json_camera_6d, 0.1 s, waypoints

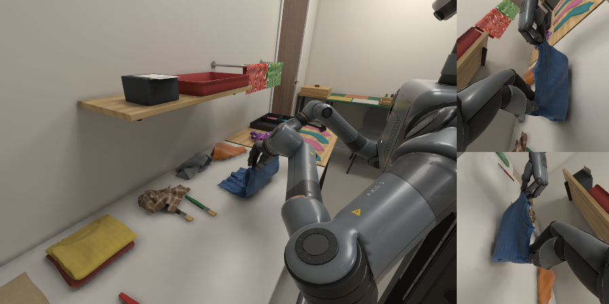R 230 -30 933, -33 74 58, -86 1 -51, 0, tips 15 39 124, 24 50 125, 6 50 126, -13 47 121. L 108 53 758, -33 75 57, -3 60 -80, 0, tips 15 -41 124, 24 -53 126, 6 -51 126, -13 -47 121. Base. Camera 1317, 2 -90 -43
{"right": {"position": [0.230, -0.030, 0.933], "rotation": [0.383, 0.673, -0.633, -0.862, 0.013, -0.507], "gripper": 0.000, "thumb": [0.015, 0.039, 0.124], "index": [0.024, 0.050, 0.125], "middle": [0.006, 0.050, 0.126], "ring": [-0.013, 0.047, 0.121]}, "left": {"position": [0.108, 0.053, 0.758], "rotation": [0.942, 0.285, 0.178, -0.030, 0.597, -0.801], "gripper": 0.000, "thumb": [0.015, -0.041, 0.124], "index": [0.024, -0.053, 0.126], "middle": [0.006, -0.051, 0.126], "ring": [-0.013, -0.047, 0.121]}, "base": [0.000, 0.000, 0.000]}

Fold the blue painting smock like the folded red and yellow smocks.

{"right": {"position": [0.225, -0.037, 0.934], "rotation": [0.376, 0.691, -0.617, -0.858, 0.007, -0.514], "gripper": 0.000, "thumb": [0.023, 0.081, 0.099], "index": [0.022, 0.024, 0.111], "middle": [0.006, 0.035, 0.117], "ring": [-0.012, 0.047, 0.121]}, "left": {"position": [0.103, 0.046, 0.758], "rotation": [0.932, 0.307, 0.193, -0.036, 0.608, -0.793], "gripper": 0.000, "thumb": [0.023, -0.082, 0.099], "index": [0.022, -0.025, 0.112], "middle": [0.006, -0.036, 0.118], "ring": [-0.012, -0.048, 0.120]}, "base": [0.000, 0.000, 0.000]}
